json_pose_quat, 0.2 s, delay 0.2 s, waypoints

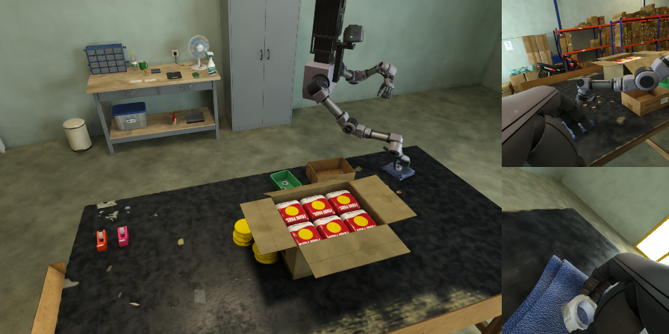R 664 -149 35, 3 5 -100, 55 83 6, 40, tips 13 20 124, 23 74 126, 5 76 126, -13 68 122, -32 68 109. L 401 239 357, -28 -44 -85, -59 78 -21, 48, tips 15 -15 124, 23 -78 125, 5 -78 125, -14 -78 122, -35 -79 110. Base. Camera 643 -2234 1340, -39 71 -59, 88 48 0
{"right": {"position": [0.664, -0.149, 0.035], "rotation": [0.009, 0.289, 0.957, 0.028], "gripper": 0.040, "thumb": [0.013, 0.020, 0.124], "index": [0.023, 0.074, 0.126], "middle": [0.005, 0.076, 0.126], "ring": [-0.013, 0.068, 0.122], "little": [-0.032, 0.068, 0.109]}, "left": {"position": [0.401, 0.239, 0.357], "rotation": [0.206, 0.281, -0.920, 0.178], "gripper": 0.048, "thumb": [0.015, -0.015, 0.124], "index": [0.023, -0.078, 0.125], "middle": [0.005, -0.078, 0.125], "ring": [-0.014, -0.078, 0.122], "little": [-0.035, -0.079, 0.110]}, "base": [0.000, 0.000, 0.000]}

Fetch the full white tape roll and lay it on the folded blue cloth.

{"right": {"position": [0.663, -0.149, 0.035], "gripper": 0.047, "thumb": [0.016, 0.013, 0.124], "index": [0.024, 0.080, 0.125], "middle": [0.005, 0.080, 0.125], "ring": [-0.014, 0.079, 0.122], "little": [-0.035, 0.081, 0.109]}, "left": {"position": [0.400, 0.239, 0.357], "rotation": [0.205, 0.281, -0.921, 0.178], "gripper": 0.047}, "base": [0.000, 0.000, -0.001]}
